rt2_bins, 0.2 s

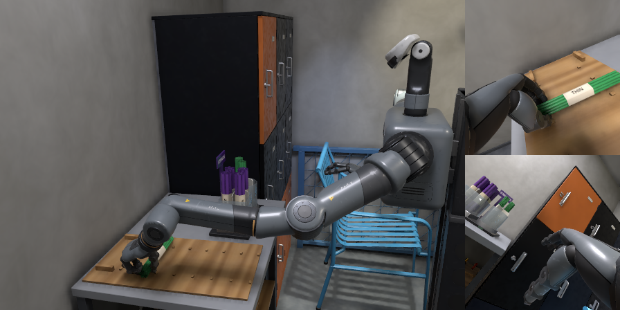R 292 -271 62, 78 1 -62, 62 0 78, 96, tips 17 -13 122, 29 106 123, 6 107 125, -18 107 121. L 734 441 29, 0 -32 -95, -99 -15 5, 28, tips 17 -24 123, 25 -68 124, 6 -68 124, -13 -40 66. Base. Camera 136 1256 663, 35 -89 -30, -93 -36 -4

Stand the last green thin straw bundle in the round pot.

0 128 128 128 128 128 128 0 128 128 128 128 128 128 128 128 128 128 128 128 128 128 129 128 128 128 226 128 122 127 128 130 128 128 131 127 128 128 127 128 128 128
